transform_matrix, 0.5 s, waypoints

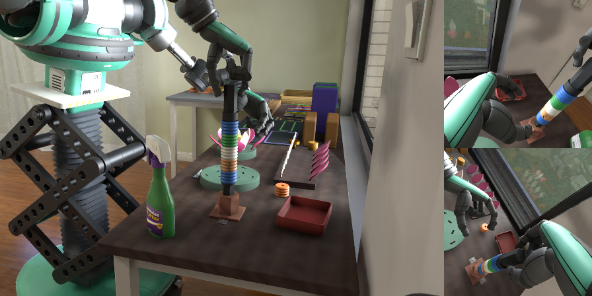R 519 -124 277, 0 -1 -100, 79 61 -1, 20, tips 15 23 124, 15 71 126, 6 44 74, -10 40 66, -21 39 60. L 515 -18 175, 0 -80 -60, -100 -1 1, 55, tips 15 -12 124, 23 -82 125, 6 -82 125, -10 -40 66, -21 -39 60. Base. Camera 800 -821 370, -38 88 -28, 92 39 2
right matrix: -0.608 0.794 -0.002 0.519 0.794 0.608 -0.012 -0.124 -0.009 -0.009 -1.000 0.277; gripper: 0.020; thumb: 0.015 0.023 0.124; index: 0.015 0.071 0.126; middle: 0.006 0.044 0.074; ring: -0.010 0.040 0.066; little: -0.021 0.039 0.060
left matrix: 0.012 -1.000 0.001 0.515 -0.602 -0.008 -0.799 -0.018 0.799 0.009 -0.602 0.175; gripper: 0.055; thumb: 0.015 -0.012 0.124; index: 0.023 -0.082 0.125; middle: 0.006 -0.082 0.125; ring: -0.010 -0.040 0.066; little: -0.021 -0.039 0.060
base: 0.000 0.000 0.000

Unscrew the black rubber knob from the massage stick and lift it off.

right matrix: 0.312 0.950 0.003 0.521 0.950 -0.312 -0.001 -0.123 0.000 0.003 -1.000 0.278; thumb: 0.015 0.022 0.124
left matrix: 0.012 -1.000 0.001 0.516 -0.602 -0.008 -0.799 -0.018 0.799 0.009 -0.602 0.175; gripper: 0.056; index: 0.023 -0.083 0.125; middle: 0.007 -0.082 0.126; ring: -0.010 -0.040 0.067
